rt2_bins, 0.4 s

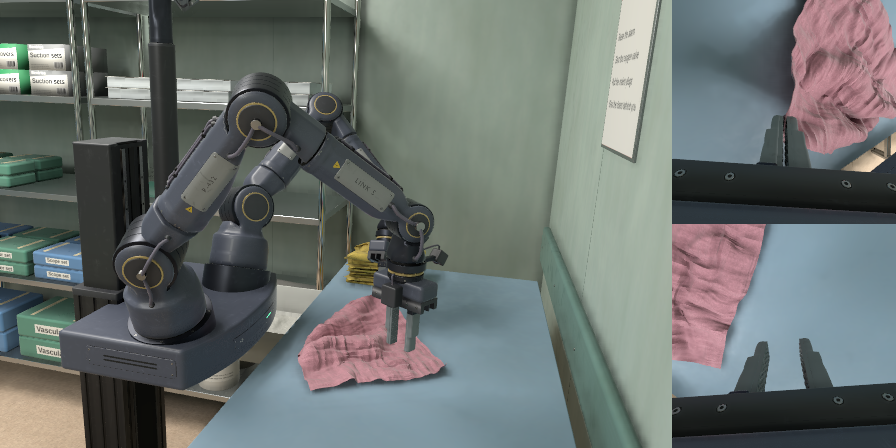R 499 -101 968, 0 0 -100, 86 -51 0, 31. L 402 243 923, 0 -46 -89, -33 -84 43, 2. Base. Camera 615 -1033 1409, -25 94 -24, 96 26 3

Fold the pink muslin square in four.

0 130 136 126 127 129 129 183 128 138 121 126 127 127 243 128 128 128
